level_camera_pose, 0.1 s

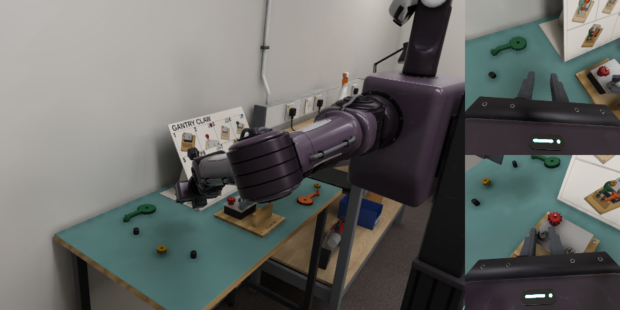R 67 540 1043, -78 62 -5, -6 0 100, 21. L -95 489 950, -30 64 70, 92 0 39, 28. Base. Camera 604, 2 35 94, 100 -6 0
R517635511422562495494500600021 L476622487470564570592500539028 B500500500

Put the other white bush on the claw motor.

R517636511422563495493500600000 L476622488470564570592500539028
